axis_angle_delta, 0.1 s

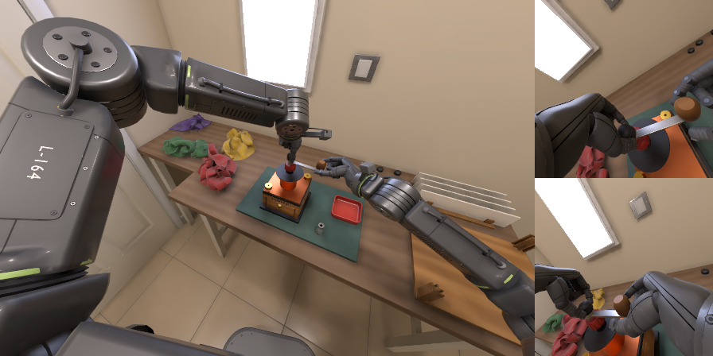R 548 -67 229, 26 90 -36, 96 -28 0, 18, tips 12 18 105, 13 61 105, 5 36 62, -8 34 56, -18 33 50. L 576 15 237, -1 0 -100, -100 -2 1, 11, tips 12 -22 105, 13 -55 105, 6 -37 55, -8 -34 49, -18 -33 45. Base. Camera 134 14 573, 70 13 -70, 18 -98 0

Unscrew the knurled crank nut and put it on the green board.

right position: 0.0 0.0 0.0; gripper: 1.7; thumb: 0.0 0.0 0.0; index: 0.0 0.0 0.0; middle: -0.1 0.0 0.0; ring: 0.0 0.1 0.0; little: 0.0 -0.1 0.0
left position: 0.1 0.0 0.0; rotation: 0.02 -0.01 1.00 26.1; gripper: 0.0; thumb: 0.3 -1.3 -0.3; index: 0.2 1.1 -0.3; middle: 0.0 0.0 -0.2; ring: 0.0 0.0 -0.1; little: 0.0 -0.1 -0.1
base: 0.0 0.0 0.0
